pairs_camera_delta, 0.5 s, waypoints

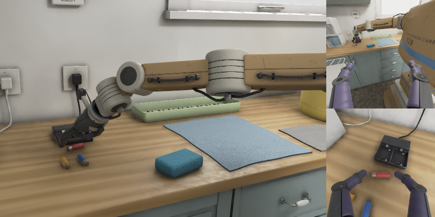R -238 86 986, -53 50 68, 71 -18 68, 65, tips 0 -41 146, 0 40 146. L 345 127 296, -24 -6 97, 97 -2 24, 126, tips 0 75 146, 0 -74 147. Camera 411, 4 -96 -29

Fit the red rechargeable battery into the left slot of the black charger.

R: position x=-1 y=+18 z=+6 rotation rx=+0.0 ry=-0.1 rz=+0.0 grip=+1 thumb thumb_x=+0 thumb_y=+0 thumb_z=+0 index index_x=+0 index_y=+0 index_z=+0 | L: position x=+0 y=+0 z=+0 rotation rx=+0.0 ry=+0.0 rz=+0.1
